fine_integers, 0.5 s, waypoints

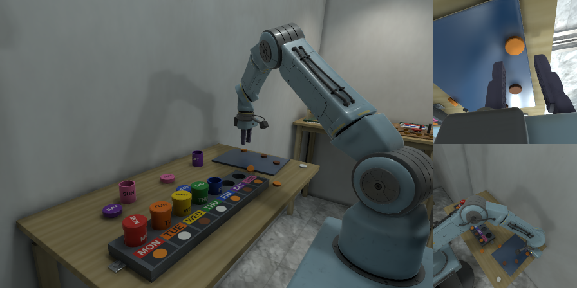R 563 -329 55, 0 0 -100, 0 -100 0, 32. Base. Camera 73 586 343, 54 -79 -28, -82 -57 3
56286,-32932,5451,31400,57,68,3230,0,0,0

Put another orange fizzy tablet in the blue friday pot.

56738,-33059,2157,31390,43,85,3230,-1,-3,0
